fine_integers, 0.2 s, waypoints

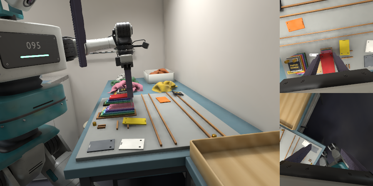R 370 -180 278, 0 0 -100, -71 -71 0, 128. L 351 252 107, 2 2 -100, 40 -92 -1, 55. Base. Camera 634 -414 294, -33 91 -26, 95 32 -7
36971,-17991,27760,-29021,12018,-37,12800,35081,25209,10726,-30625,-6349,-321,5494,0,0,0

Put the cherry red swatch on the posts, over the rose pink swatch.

36982,-17985,27754,-29023,12019,-35,12800,35080,25209,8826,-30632,-6354,-329,4597,-5,1,0
